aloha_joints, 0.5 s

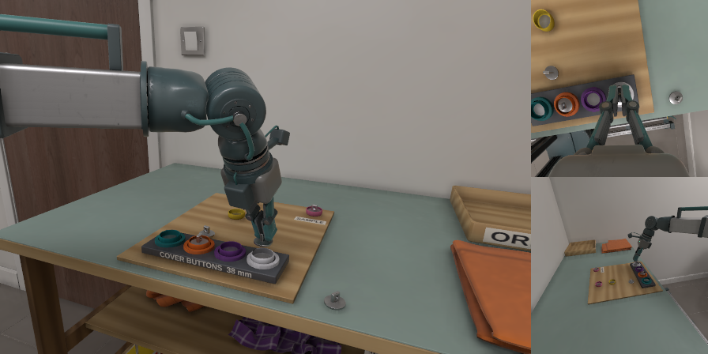R joints -36 88 96 110 19 -71 -49, 601 489 78, 6 42 -90, 99 -15 0, 5. Torso joints 597. Camera 768 -1 320, -31 91 -28, 94 33 3
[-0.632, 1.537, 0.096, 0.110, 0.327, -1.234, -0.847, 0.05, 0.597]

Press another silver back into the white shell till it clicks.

[-0.627, 1.532, 0.095, 0.109, 0.327, -1.230, -0.852, 0.00, 0.597]
